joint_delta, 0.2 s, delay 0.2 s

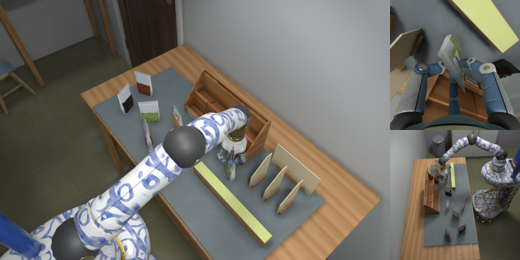R joints 13 57 23 74 -24 53 -78, 632 9 106, 1 0 -100, -6 100 0, 12, tips 0 -14 144, 15 9 146, -10 1 144. Torso joints 565. Base. Camera 117 -352 1078, 41 45 -79, 74 -67 0

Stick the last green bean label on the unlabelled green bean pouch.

R500500500500500500500488t500502499i490493495m505504499 B500500500
